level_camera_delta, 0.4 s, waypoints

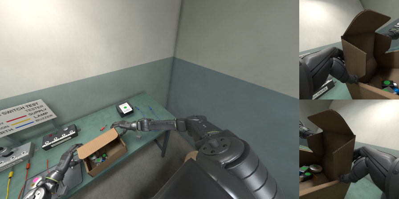R -216 569 357, -74 64 -19, -67 -71 22, 52, tips 12 7 104, 18 72 105, 3 72 105, -11 72 102, -23 74 92. L -362 569 235, 31 65 69, 10 70 -70, 52, tips 12 -7 105, 18 -72 105, 3 -72 105, -11 -72 102, -23 -73 92. Base. Camera 1504, 0 64 77, 100 0 0

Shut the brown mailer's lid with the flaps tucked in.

R501507506502500504470t502524496i499486499m500493499r500494500l500493500 L499507505505500501467t503473495i500514498m500508499r500506500l500506500 B500500500
